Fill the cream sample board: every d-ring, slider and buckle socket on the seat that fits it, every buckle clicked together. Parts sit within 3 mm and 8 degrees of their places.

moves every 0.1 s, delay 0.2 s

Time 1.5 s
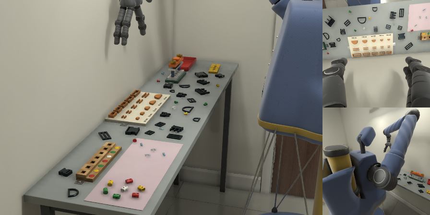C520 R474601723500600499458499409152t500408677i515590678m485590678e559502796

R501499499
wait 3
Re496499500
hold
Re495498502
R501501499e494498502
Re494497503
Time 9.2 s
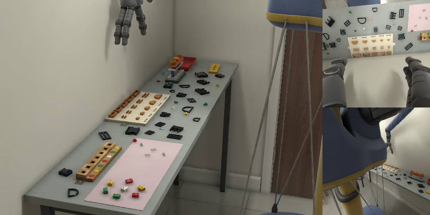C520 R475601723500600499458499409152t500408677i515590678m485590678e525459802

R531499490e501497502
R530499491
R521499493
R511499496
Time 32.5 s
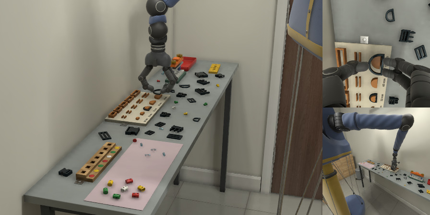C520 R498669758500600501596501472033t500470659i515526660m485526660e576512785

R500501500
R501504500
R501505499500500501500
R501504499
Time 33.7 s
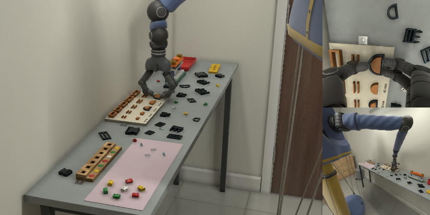C520 R498674758499600501596502472033t500470659i515526660m485526660e574514785

Rt500505498i500496499m500496499
Rt500502499i500499499m500499499
Rt500499500i500501500m500501500
Rt500497500i500502500m500502500
Rt500496500i500504500m500504500
Ri500505500m500505500
Rt500499500
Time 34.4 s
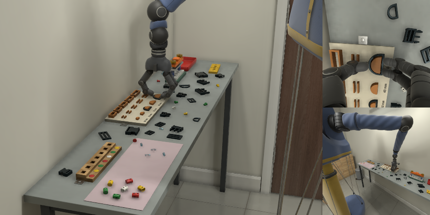C520 R498674758499600501596502472034t500470659i515526660m485526660e575514785

hold
hold
R501494499
R501488500
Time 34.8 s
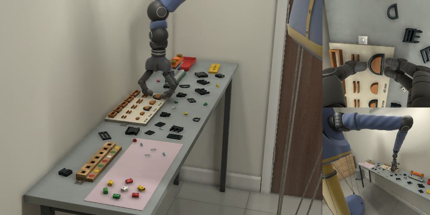C520 R498674758499600501596502472041t500467659i515531660m485531660e575514785

R503478504500499500500
R507471511500497500500t500507500i500495500m500495500
R515476523500493500500
R521485533500488499500i500495500m500495500
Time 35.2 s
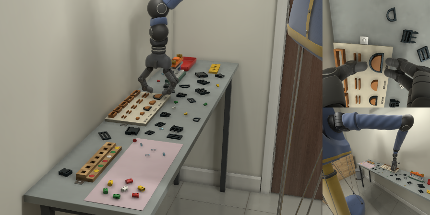C520 R498669759498600501596502473042t500467659i515531660m485531660e578512786

R524492542500486499500t500503500i500495500m500495500
R525498544500486499500
R522504537500488499500t500499499i500498499m500498499
R517507528500490499500t500501500i500499500m500499500
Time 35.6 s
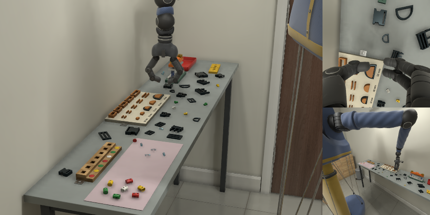C520 R506662773499600501599501489029t500474659i515526660m485526660e591509790

R510508515500494499500t500500499i500498499m500498499
R505507506t500503499i500497499m500497499
Rt500501500i500501500m500500501
R501499499i500501501m500501501
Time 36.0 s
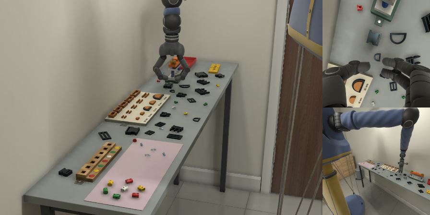C520 R513666786500600500600500504026t500474659i515523660m485523660e596508791

hold
Rm500501500
hold
hold
R500498499
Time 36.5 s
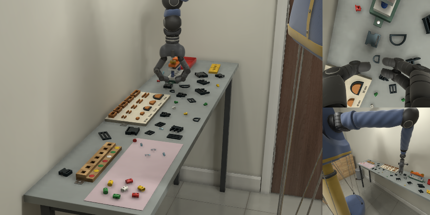C520 R514667787500600500600500503025t500476658i515523660m485523660e596509791

hold
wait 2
R501501499
R501504499
R501510499500501501500
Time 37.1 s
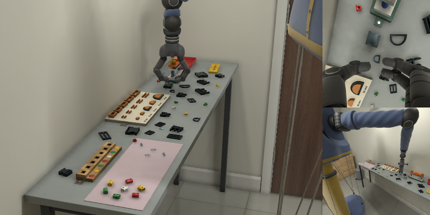C520 R513667787500600500600500503025t500476658i515523660m485523660e596509791

R501516499
R502518499
R502516499e485505497
R502510499500501500500
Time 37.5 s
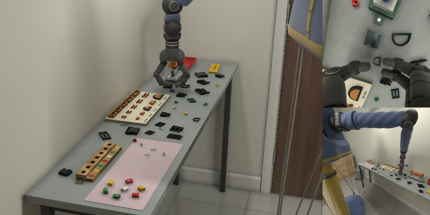C520 R513673787500600500600500503025t500476658i515523660m485523660e593510790

R500504499
hold
hold
hold
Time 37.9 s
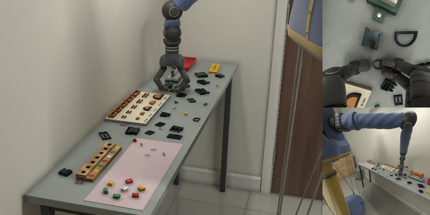C520 R514678787500600500600500502025t500476658i515523660m485523660e589512789

Rt500505500i500495500m500495500
hold
Ri500494500m500495500
Rt500503500i500494500m500495500
Rt500498500i500499500m500499500
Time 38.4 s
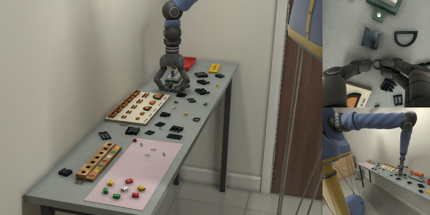C520 R514678787500600500600500502019t500479658i515520661m485520660e589512789

Rt500500498i500498498m500498498
Rt500503497i500497497m500497497
Rt500505497i500496497m500496497
Ri500496498m500496498
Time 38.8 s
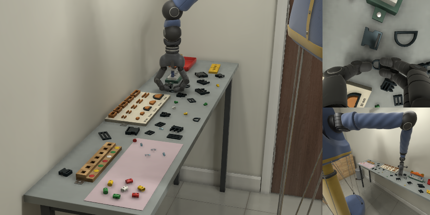C520 R514678787500600500600500502016t500479659i515517661m485518660e589512789

Rt500506498m500495499
R501497499
R501496499i500495498
R501494499t500507497m500495498
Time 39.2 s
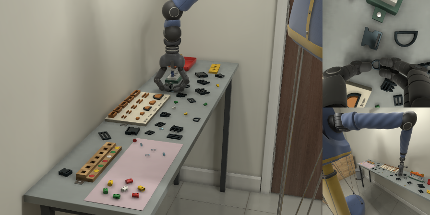C520 R514678787500600500600500502016t500479658i515517660m485518660e589512789

R501492500
R501486500
R502478499
R501477498
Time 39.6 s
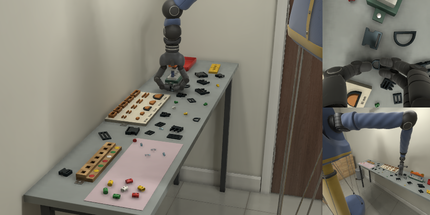C520 R513676787500600500600500502016t500479659i515517660m485517660e590511789

R501483499
R501491499
hold
R500498499
